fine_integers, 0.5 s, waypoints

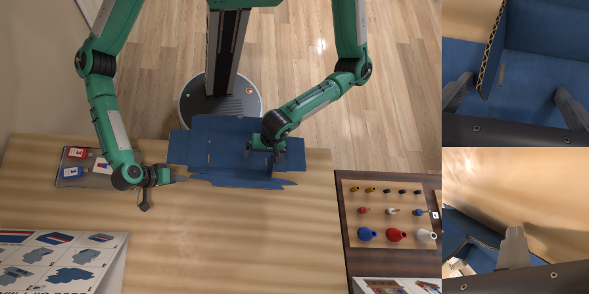R 616 -261 891, -4 73 -68, -11 -68 -72, 0. L 562 39 877, 20 -4 -98, -18 -98 0, 110. Base. Camera 821 -217 1791, -32 11 -94, 13 99 7
61568,-26050,89073,-23240,1126,1056,0,56152,3912,87651,30937,-2734,3241,11000,0,0,0

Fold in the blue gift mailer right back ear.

61547,-24636,88673,-22960,1102,738,49,56152,3912,86451,30934,-2731,3161,11000,-25,15,-4
